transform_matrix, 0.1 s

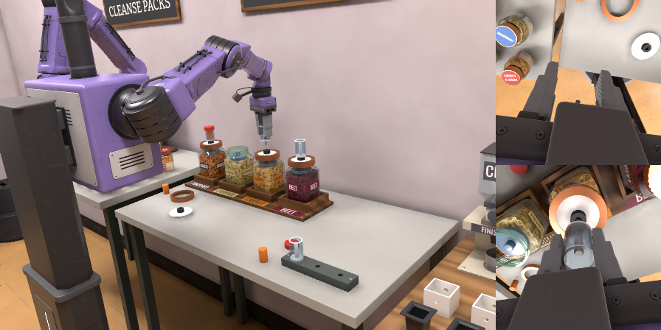R 632 -32 232, 0 0 -100, -28 -96 0, 33. L 380 330 262, 0 0 -100, 0 -100 0, 46. Base. Camera -442 -1056 593, 66 69 -30, 70 -71 -9
right matrix: 0.959 -0.284 0.004 0.632 -0.284 -0.959 0.000 -0.032 0.004 -0.001 -1.000 0.232; gripper: 0.033
left matrix: 1.000 0.000 -0.002 0.380 0.000 -1.000 -0.002 0.330 -0.002 0.002 -1.000 0.262; gripper: 0.046
base: 0.000 0.000 0.000

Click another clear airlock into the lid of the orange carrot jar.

right matrix: 0.959 -0.284 0.003 0.633 -0.284 -0.959 0.000 -0.032 0.003 -0.001 -1.000 0.223; gripper: 0.021
left matrix: 1.000 0.000 -0.003 0.380 0.000 -1.000 -0.001 0.330 -0.003 0.001 -1.000 0.262
